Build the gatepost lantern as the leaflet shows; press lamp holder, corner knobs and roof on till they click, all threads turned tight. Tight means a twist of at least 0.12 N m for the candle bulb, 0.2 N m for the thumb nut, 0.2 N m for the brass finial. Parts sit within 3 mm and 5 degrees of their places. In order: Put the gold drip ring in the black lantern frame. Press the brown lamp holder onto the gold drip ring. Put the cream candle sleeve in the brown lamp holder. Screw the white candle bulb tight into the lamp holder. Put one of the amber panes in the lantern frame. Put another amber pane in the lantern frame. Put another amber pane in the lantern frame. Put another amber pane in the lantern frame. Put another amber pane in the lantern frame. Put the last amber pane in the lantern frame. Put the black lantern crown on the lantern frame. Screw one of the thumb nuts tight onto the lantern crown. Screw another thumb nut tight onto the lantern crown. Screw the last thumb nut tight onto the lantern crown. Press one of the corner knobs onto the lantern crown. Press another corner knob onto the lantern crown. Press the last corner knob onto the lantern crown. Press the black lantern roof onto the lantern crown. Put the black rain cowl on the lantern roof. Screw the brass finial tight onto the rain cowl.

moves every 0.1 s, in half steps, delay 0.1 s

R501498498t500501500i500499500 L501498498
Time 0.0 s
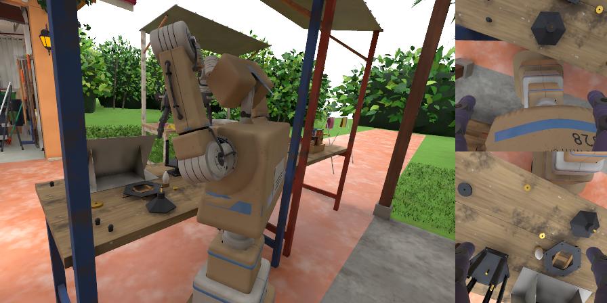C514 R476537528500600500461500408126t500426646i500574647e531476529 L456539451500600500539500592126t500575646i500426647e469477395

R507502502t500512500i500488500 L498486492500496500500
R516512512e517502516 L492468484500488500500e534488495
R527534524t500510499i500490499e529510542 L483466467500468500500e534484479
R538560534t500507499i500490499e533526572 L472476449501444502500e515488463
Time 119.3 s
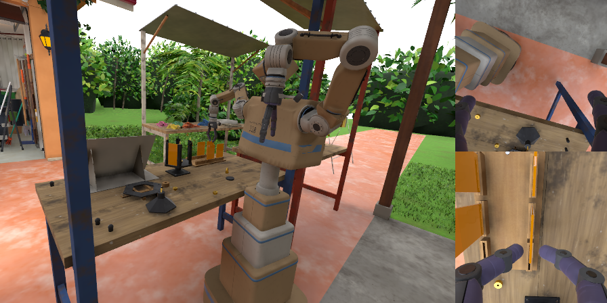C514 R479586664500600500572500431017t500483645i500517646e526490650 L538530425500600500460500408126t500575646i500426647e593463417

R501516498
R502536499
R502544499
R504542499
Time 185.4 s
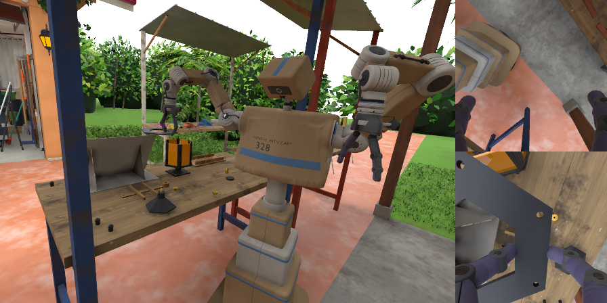C514 R429556540496600503586505450031t500477645i500524646e476480570 L598543398500600500511500401126t500575646i500426647e649475418

B487494473
R504496507 B479490456
B474487445
R502496506501500502500 B471487440
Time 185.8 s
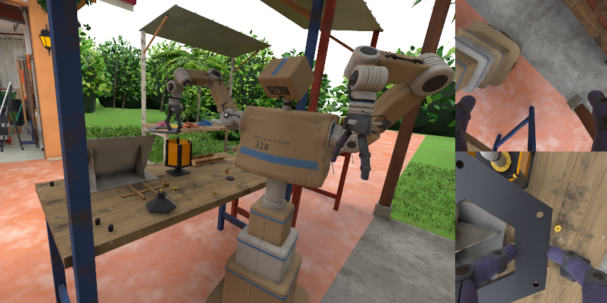C514 R433556556496600503582505444031t500477645i500524646e482480583 L591543401500600500504500400126t500575646i500426647e643475418

B472487442
B477489453
B485493470
hold
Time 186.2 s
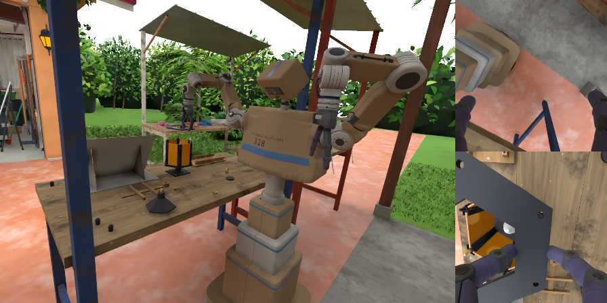C514 R445556592497600503572505431031t500477645i500524646e498480608 L575543414500600500487500401126t500575646i500426647e629475420

hold
hold
hold
R503498505
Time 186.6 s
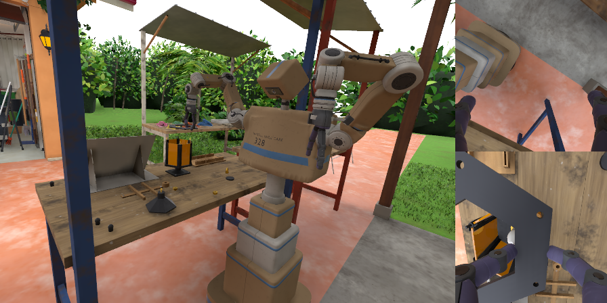C514 R447555595497600504571505429031t500477645i500524646e500480612 L573544414500600500485500401126t500575646i500426647e628476421

hold
hold
hold
hold
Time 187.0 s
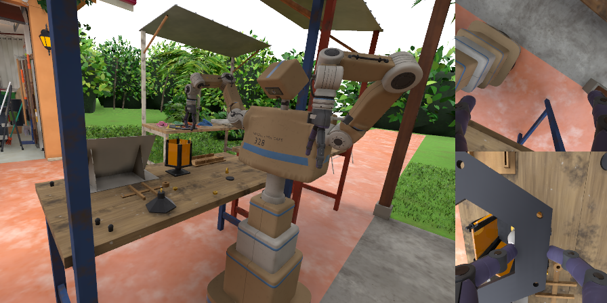C514 R447556595497600504571505429031t500477645i500524646e500480612 L573543415500600500485500401126t500575646i500426647e628475421

hold
R514506513
R521518524501498502500
R518528520
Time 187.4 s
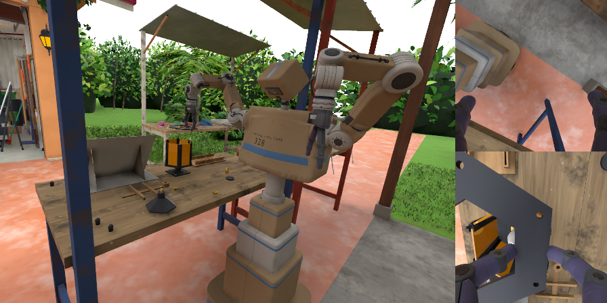C514 R447557596497600504571505429031t500477645i500524646e501481613 L573543414500600500485500401126t500575646i500426647e628475421

R509534510502498501500
R505530503
R502520499
R504508499
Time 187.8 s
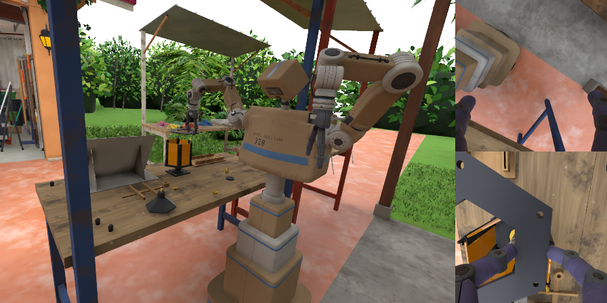C514 R449564599496600504572505431031t500477645i500524646e501485617 L573543414500600500485500401126t500575646i500426647e628475421

hold
hold
R502494501501500502500
hold
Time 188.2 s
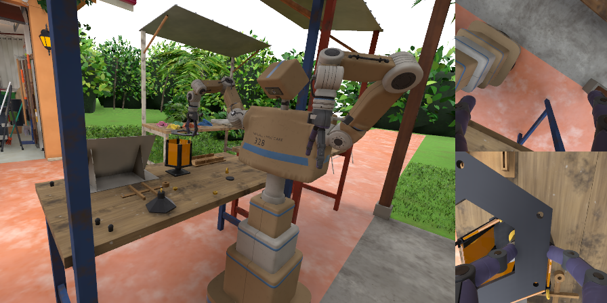C514 R449566599496600504572506431031t500477645i500524646e501486617 L574543414500600500485500401126t500575646i500426647e628475421

R501496498
R495500481
R488504462
R480510447498500501500
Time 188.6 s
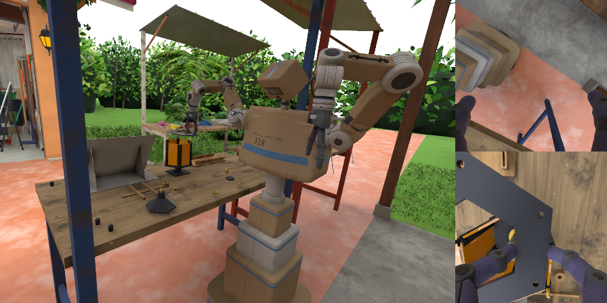C514 R449566597496600504572506431031t500477645i500524646e500486617 L574543415500600500485500401126t500575646i500426647e628475421

R479514443498502501500e455500479
R484516453e466492474
R490516468e474496480
R495516483499500502500e482506494
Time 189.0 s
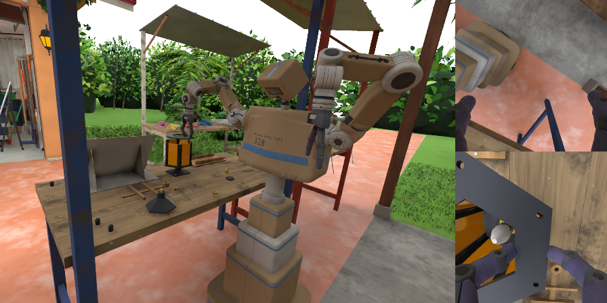C514 R444570586497600503571505430031t500477645i500524646e491486613 L573543414500600500485500401126t500575646i500426647e628475421

R500516494e488510503
R504510499e494506502
R504500501
hold
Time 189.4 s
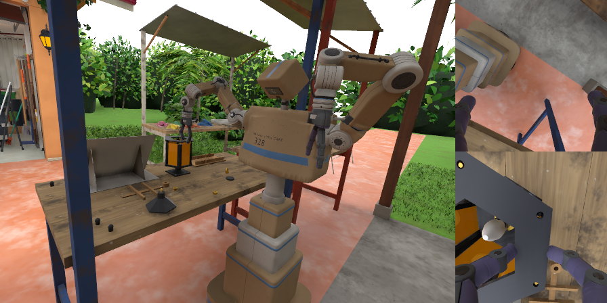C514 R443574584496600503571504430031t500477645i500524646e488487612 L573543415500600500485500401126t500575646i500426647e628475421

hold
R502506501
R502516501500500500500t500526489i500462482
R504512499t500509497i500486496
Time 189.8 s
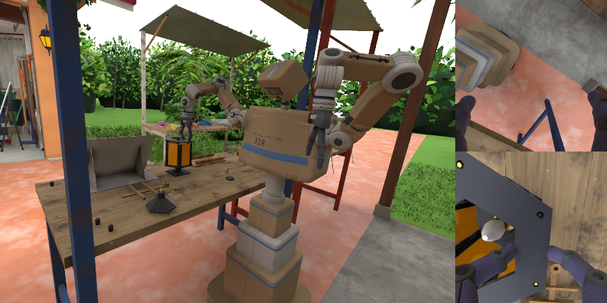C514 R443575584496600502571504430031t500477645i500524646e488488612 L574543414500600500485500401126t500575646i500426647e628475421

Rt500499500i500501500
Rt500497500i500503500
Rt500496500i500505500
Rt500494500i500506500
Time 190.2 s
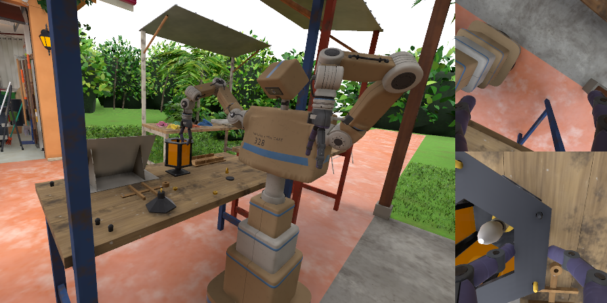C514 R443577584497600502571504430036t500473646i500526646e488489613 L573543414500600500485500401126t500575646i500426647e628475421

R502498501
hold
hold
hold
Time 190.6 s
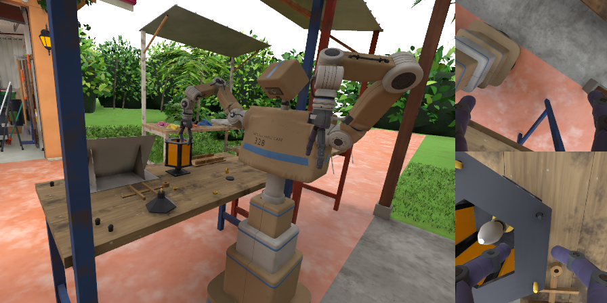C514 R443577584496600502571504430047t500468646i500532646e487489613 L573543414500600500485500401126t500575646i500426647e628475421

R502472501t500504500i500496500
R501446504
R498436517500498500500t500504500i500496500
R493442537500494500500t500501500i500499500
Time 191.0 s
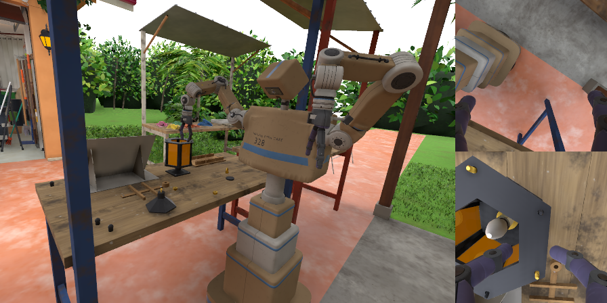C514 R443570585496600502571504430041t500471646i500529646e490486612 L573543414500600500485500401126t500575646i500426647e628475421

R482454567499486498500t500508498i500488497
R472468592499478498500t500502500i500497500
R468482608500474500500t500509498i500486497
R468492614502472499500t500498501i500503502
